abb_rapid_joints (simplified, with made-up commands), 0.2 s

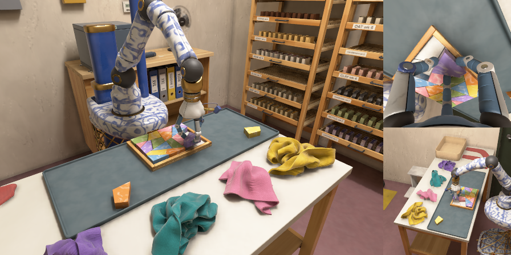R joints -32 27 -30 106 17 52 69, 491 65 64, -2 1 -100, 26 -96 -1, 39, tips 0 -28 146, 24 14 146, -24 13 146. Torso joints 496. Base. Camera 1124 -415 531, -70 53 -48, 60 80 -1
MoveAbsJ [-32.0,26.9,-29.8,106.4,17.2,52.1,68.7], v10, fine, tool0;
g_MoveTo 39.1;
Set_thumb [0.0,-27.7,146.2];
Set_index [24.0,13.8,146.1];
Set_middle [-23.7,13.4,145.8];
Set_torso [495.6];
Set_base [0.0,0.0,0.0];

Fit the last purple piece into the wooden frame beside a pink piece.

MoveAbsJ [-31.7,27.1,-29.6,106.9,17.4,51.7,68.2], v30, fine, tool0;
g_MoveTo 24.6;
Set_thumb [0.0,-22.3,144.1];
Set_index [15.0,9.8,143.1];
Set_middle [-15.9,9.5,143.0];
Set_base [-0.1,-0.1,0.0];
